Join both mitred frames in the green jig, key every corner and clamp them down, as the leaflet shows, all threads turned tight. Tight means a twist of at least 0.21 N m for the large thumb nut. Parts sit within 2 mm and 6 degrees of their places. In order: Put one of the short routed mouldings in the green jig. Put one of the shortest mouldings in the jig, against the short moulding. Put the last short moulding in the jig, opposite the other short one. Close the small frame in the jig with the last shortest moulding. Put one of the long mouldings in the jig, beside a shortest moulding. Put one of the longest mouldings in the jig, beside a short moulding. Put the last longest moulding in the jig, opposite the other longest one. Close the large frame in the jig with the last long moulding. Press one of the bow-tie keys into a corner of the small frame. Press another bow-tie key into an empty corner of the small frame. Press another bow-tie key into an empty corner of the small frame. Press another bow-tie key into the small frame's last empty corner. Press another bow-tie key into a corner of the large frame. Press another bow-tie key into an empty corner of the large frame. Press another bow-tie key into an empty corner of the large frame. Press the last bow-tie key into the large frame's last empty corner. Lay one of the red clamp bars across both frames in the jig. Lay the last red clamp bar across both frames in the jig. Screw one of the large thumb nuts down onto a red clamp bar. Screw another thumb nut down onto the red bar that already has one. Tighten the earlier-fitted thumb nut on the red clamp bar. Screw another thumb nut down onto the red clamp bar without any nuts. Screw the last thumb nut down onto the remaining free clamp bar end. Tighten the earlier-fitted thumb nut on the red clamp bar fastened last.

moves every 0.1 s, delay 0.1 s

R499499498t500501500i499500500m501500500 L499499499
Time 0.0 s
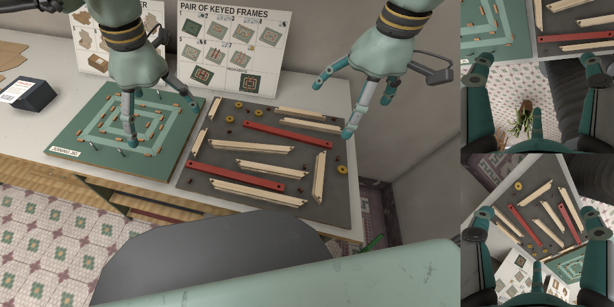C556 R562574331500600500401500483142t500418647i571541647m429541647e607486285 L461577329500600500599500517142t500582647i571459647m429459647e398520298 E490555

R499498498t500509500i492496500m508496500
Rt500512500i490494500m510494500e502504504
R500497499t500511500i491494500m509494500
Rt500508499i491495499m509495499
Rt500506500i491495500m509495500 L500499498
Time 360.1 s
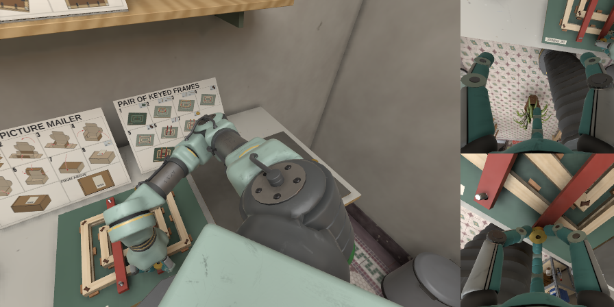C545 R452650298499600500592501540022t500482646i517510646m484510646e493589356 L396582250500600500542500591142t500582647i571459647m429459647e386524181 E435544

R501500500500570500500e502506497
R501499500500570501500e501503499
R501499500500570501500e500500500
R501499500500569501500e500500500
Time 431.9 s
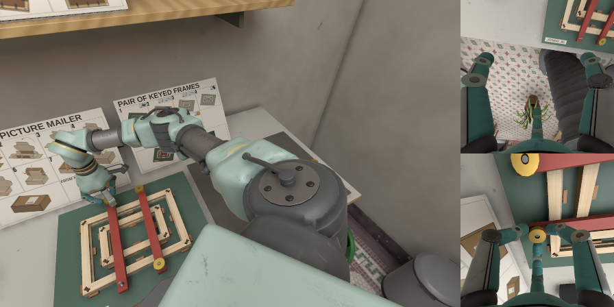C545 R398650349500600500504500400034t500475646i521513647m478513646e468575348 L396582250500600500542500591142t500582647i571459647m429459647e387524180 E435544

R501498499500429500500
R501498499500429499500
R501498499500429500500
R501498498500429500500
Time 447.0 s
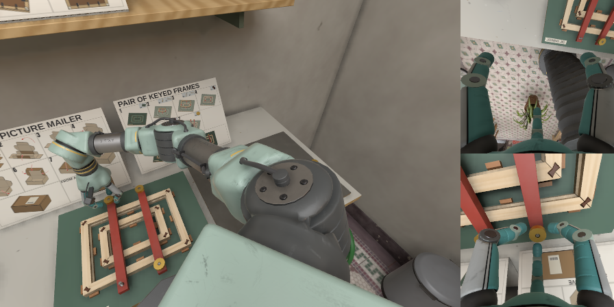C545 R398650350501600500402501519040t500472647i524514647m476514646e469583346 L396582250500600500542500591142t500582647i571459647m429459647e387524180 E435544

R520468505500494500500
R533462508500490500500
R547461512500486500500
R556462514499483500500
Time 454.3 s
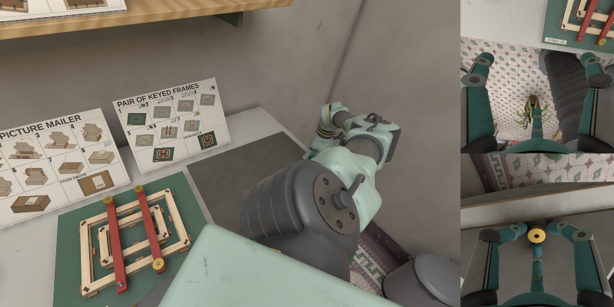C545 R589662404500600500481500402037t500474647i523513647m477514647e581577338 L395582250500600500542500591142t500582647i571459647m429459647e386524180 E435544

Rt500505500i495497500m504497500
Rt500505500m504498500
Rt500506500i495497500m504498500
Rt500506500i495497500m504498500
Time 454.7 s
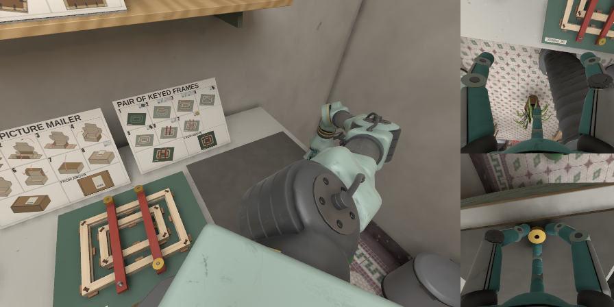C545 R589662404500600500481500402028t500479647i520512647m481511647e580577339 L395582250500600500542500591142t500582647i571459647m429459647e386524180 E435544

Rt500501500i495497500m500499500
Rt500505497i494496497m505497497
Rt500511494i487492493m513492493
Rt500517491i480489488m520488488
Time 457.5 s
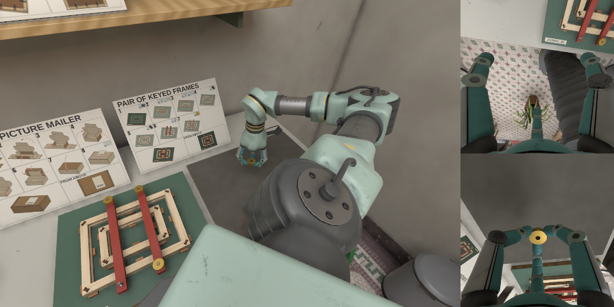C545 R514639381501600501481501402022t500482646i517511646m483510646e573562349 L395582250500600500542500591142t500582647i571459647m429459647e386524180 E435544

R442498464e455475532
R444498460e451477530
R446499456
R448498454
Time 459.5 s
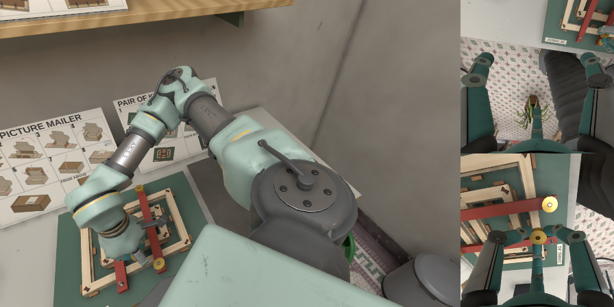C545 R438640297501600501481501402022t500482646i517511646m483510646e468558352 L396582250500600500542500591142t500582647i571459647m429459647e387523180 E435544

R482512472
R490511484
R496508492
hold
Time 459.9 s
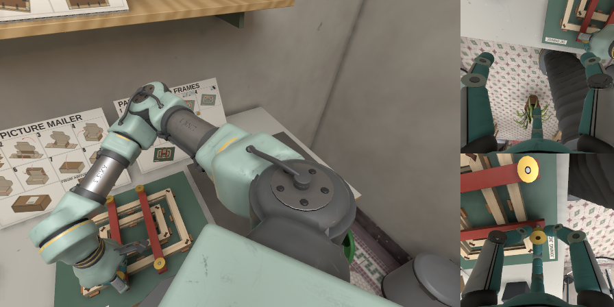C545 R431644287501600500481501402022t500483646i517511646m483511646e461562346 L396582250500600500542500591142t500582647i571459647m429459647e387524181 E435544

R501501499
hold
hold
hold
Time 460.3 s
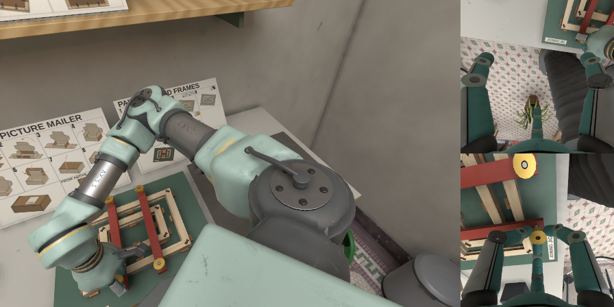C545 R431645287500600500481500402022t500483646i517511646m483511646e461563346 L396582250500600500542500591142t500582647i571459647m429459647e387524180 E435544

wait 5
R502499500
hold
hold
Rt499515493
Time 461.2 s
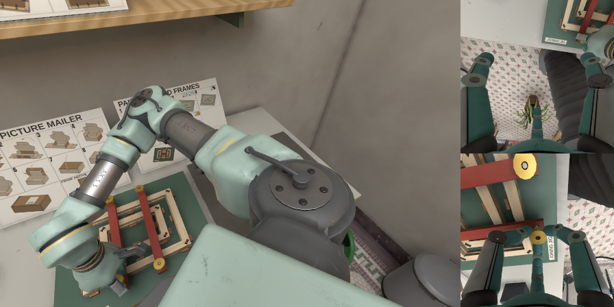C545 R431645287500600500481500402022t500483646i517511646m483511646e461563346 L396582250500600500542500591142t500582647i571459647m429459647e387524180 E435544

Rt499515493
Rt499515493
Rt499515493
R500500500499500500500t499515493
R499503501498500500500t499515493
R499505502t499515493m521488487
R500505501t499515493
R501504500t499515493
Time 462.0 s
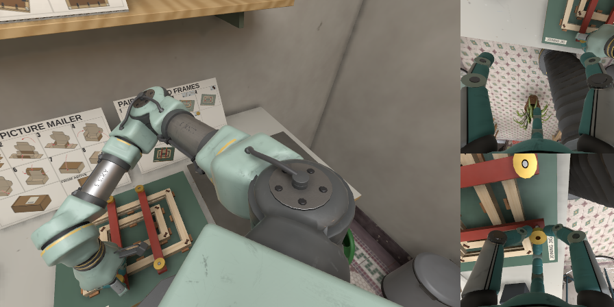C545 R431646288500600498481499402022t500483646i517511646m483511646e462564347 L396582250500600500542500591142t500582647i571459647m429459647e387524180 E435544

R501503499t499515493
R501502499500500501500t499515493
R501502499t499515493
Rt499515493
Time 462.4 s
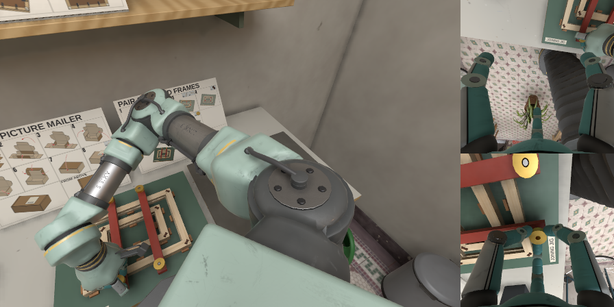C545 R431648288500600498481498402022t500483646i517511646m483511646e462565347 L396582250500600500542500591142t500582647i571459647m429459647e387524180 E435544

Rt499515493
R501499500t499514493
Rt498514494i481490490
Rt498515493
Rt498515493
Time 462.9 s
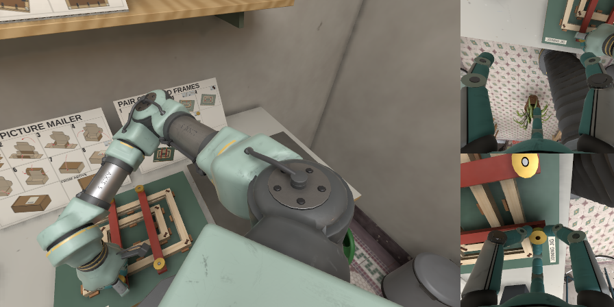C545 R431648288500600498481498402022t500482646i517510646m483510646e462566347 L396582250500600500542500591142t500582647i571459647m429459647e387524180 E435544

Rt498515493
Rt498515493
Rt498515493i481491490
Rt498515493
Rt498515493
Rt498515493
R501499499t498515493
R501501499t498515493
R501503499t498515493
R501503499500501500500t498515493
R501502499500506500500t498515493
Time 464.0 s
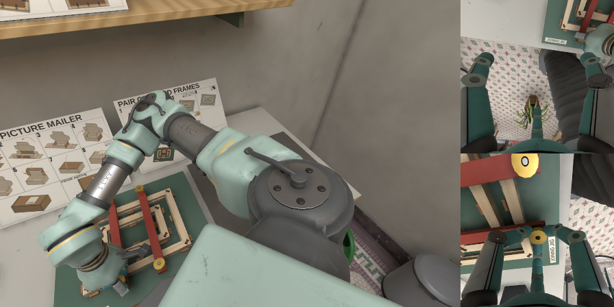C545 R431649288500600498481498402022t500482646i517510646m483510646e462566347 L396582250500600500542500591142t500582647i571459647m429459647e387524180 E435544

R501501499500523499500t498515493
R501500499500539499500t498515493
R501499499500536499500t498515493e505512501
R501499499500522500500t498515493
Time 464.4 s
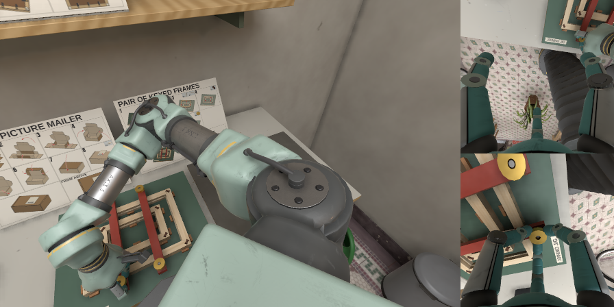C545 R431650288500600498454499411022t500482646i517510646m483511646e464570347 L396582250500600500542500591142t500582647i571459647m429459647e387524180 E435544

Rt498515493
Rt498514493i481492490
Rt498514493
Rt498515493
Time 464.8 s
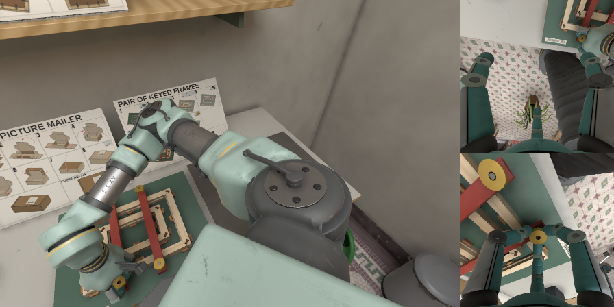C545 R431650288500600498443499418022t500482646i517510646m483511646e464571347 L396582250500600500542500591142t500582647i571459647m429459647e387524180 E435544

Rt498514493m521487487
R501499499500499500500t499507497i490496496m511493495
R501499499500498500500t500499500i499500500m501500500
R501498499500485500500t500499500i501501500m499501500
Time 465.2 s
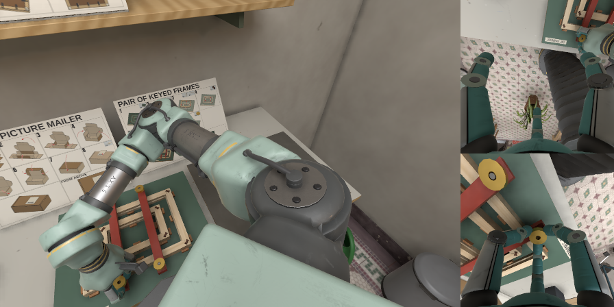C545 R431650287500600498444499417023t500482646i518510646m483511646e464571347 L396582250500600500542500591142t500582647i571459647m429459647e387524180 E435544

R500497499501464500500t500498500i502501500m498501500
R499497498502444501500t500497500i503501500m497502500e485478493
R499497498501433501500t500497500i503502500
R500498499501429501500i502501500
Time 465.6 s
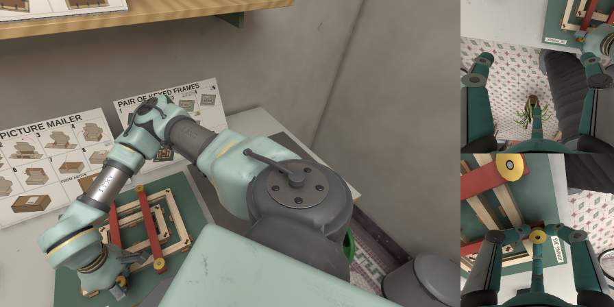C545 R430649287500600500484500401030t500478647i520512647m480512646e460565345 L396582250500600500542500591142t500582647i571459647m429459647e387524180 E435544

R501498500500429500500t500497500e486473491
R502498500500429500500
R501498500500429500500
R501499499500429500500
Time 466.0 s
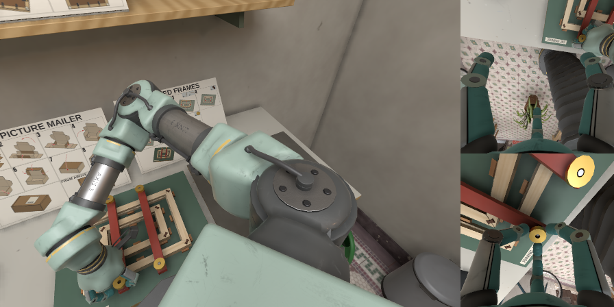C545 R430649287500600500563500422034t500475647i521512647m479513646e456556343 L396582250500600500542500591142t500582647i571459647m429459647e387524180 E435544

R501499499500429500500m499500500e487476487 Le500501502
R501499499500429500500
R501499500500429500500i501500500
R501499500500429500500e492484491
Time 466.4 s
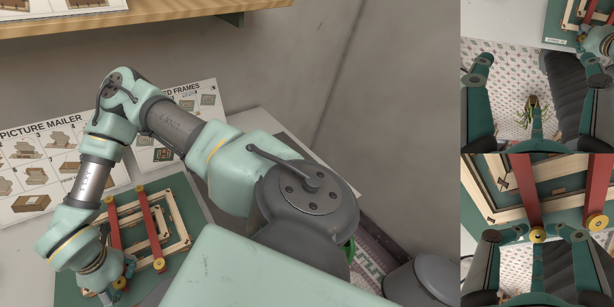C545 R430649287500600500600500494034t500475647i521512647m478513647e452548339 L396582250500600500542500591142t500582647i571459647m429459647e387524180 E435544

R501498500500428501500e499497499
R502498500500428500500e501504501
R502499500500429500500
R502500500500429500500e497497496
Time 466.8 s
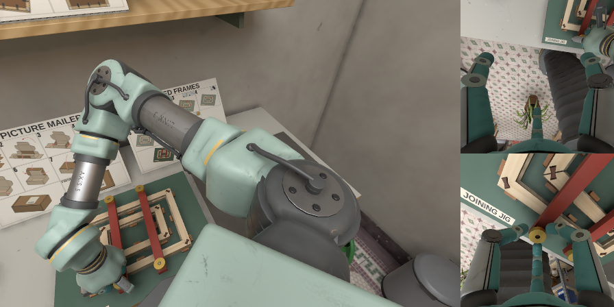C545 R430650287500600500571500571035t500475647i522512647m478513647e451547338 L396582250500600500542500591142t500582647i571459647m429459647e387524181 E435544

R501499499500429500500e500503500
R501499499500429500500e507513509
R501498499500429500500e507512509
R501499500500428500500e503506504
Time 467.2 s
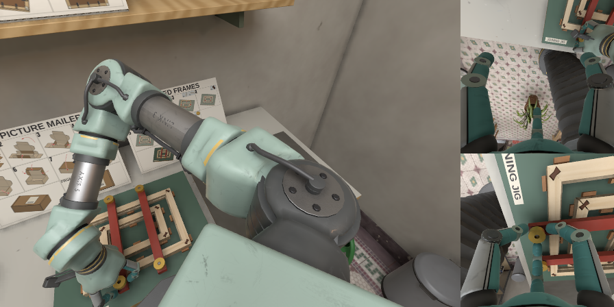C545 R430649287500600500495500600035t500475647i522512647m478513647e452548339 L396582250500600500542500591142t500582647i571459647m429459647e387524181 E435544

R501499500500428500500
R501498499500428500500e496491496
R501499499500429500500e499499499
R501499499500429500500e503505504
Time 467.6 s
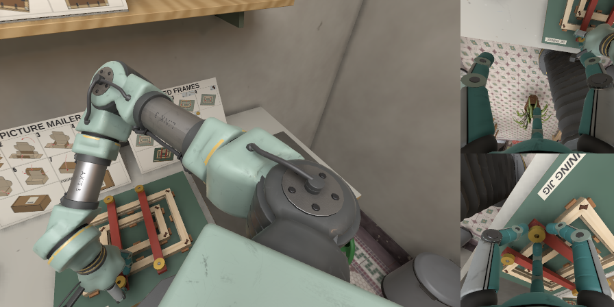C545 R430649287500600500422500563035t500475647i522512647m478513647e451547338 L396582250500600500542500591142t500582647i571459647m429459647e387524180 E435544

R501499500500429500500e503505504
R501498500500428500500e499498499
R502499500500428500500
R501499499500441500500
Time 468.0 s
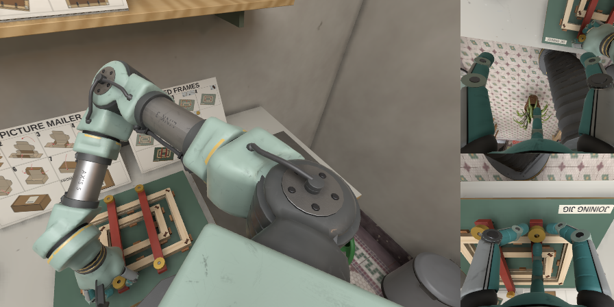C545 R430649287500600500401500484035t500475647i522512647m478513647e452546338 L396581250500600500542500591142t500582647i571459647m429459647e387523180 E435544

R501499499500463500500
hold
hold
hold
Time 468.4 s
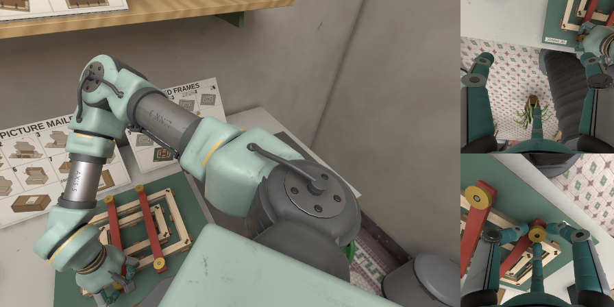C545 R430649287500600500417500444035t500475647i522512647m478513647e450543336 L396582250500600500542500591142t500582647i571459647m429459647e387523181 E435544

hold
R501499499500501500500t500505500i495498500m504497500
R501499499500502500500
Rt500505500i495498500m504497500
R502499499500502500500t500501500i495497500m504497500
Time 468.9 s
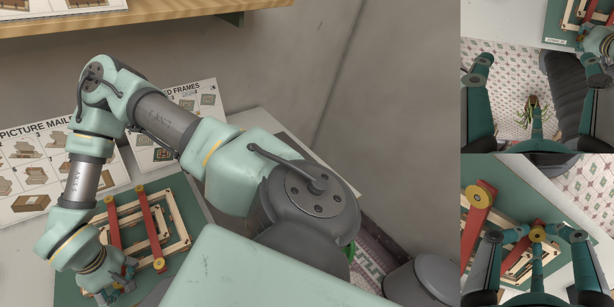C545 R430649287500600500416500445028t500479647i519511647m481511647e450544336 L396582250500600500542500591142t500582647i571459647m429459647e387523180 E435544

R502499499500502500500i499499500m504498500
R502499499500506500500t500503499i497498499m503499499
R501499499500526500500t500508497i492495496m508496496
R502499499500548500500t500510496i489494494m510494494
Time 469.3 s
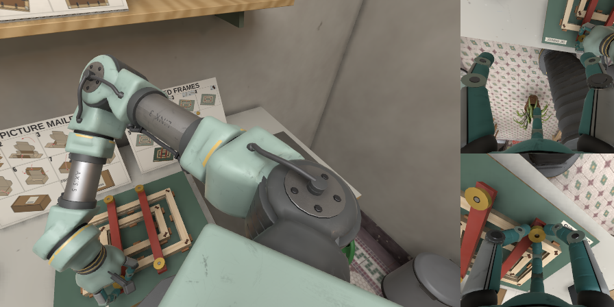C545 R430649287500600500414500449026t500479647i518510647m482511647e451544337 L396582250500600500542500591142t500582647i571459647m429459647e387523180 E435544

R501499499500565500500m509494495
R501499499500572500500t500510496i489494494m510493495
R501499499500574500500t500511496i488493494m512493494
R501499499500574501500t500512495i486492493m513492493
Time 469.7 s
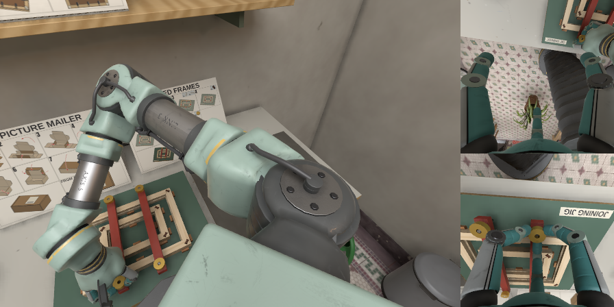C545 R430649287501600500402501520024t500480647i517510646m483510646e454552341 L396582250500600500542500591142t500582647i571459647m429459647e387523180 E435544

R501499499500574501500
R501499499501574500500t500511495
R500499499500574500500
R500499499500574500500
